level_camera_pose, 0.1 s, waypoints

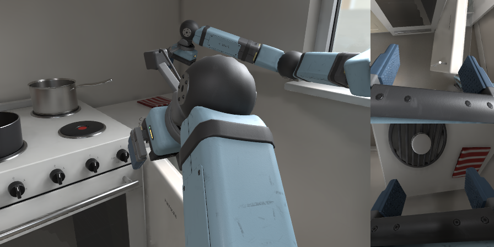R -22 214 1201, -23 94 25, -84 -32 44, 94. L -24 188 399, -32 66 67, 90 1 43, 94. Camera 1285, 0 35 94, 100 -1 0
R494554550477594525416468544094 L494547350468566567590501543094

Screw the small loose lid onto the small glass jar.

R494556553477594525415468541094
